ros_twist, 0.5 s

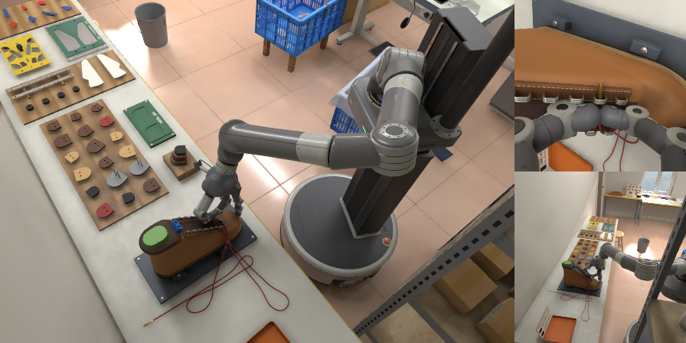R 682 245 123, 33 36 -87, -70 -52 -49, 0, tips 0 -11 157, 30 105 172, 0 8 159, -30 104 171. Base. Camera 701 771 1128, -16 -55 -82, -98 21 5

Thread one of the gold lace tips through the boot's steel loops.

twist: {linear: {x: 0.003, y: -0.005, z: 0.000}, angular: {x: -0.08, y: -0.11, z: -0.07}}
gripper: {position: 0.000}
thumb: {thumb_x: 0.000, thumb_y: 0.000, thumb_z: 0.000}
index: {index_x: 0.000, index_y: 0.003, index_z: -0.002}
middle: {middle_x: 0.000, middle_y: 0.002, middle_z: 0.002}
ring: {ring_x: 0.000, ring_y: 0.005, ring_z: -0.003}
cmd_vel: {linear: {x: 0.000, y: 0.000}, angular: {z: 0.000}}
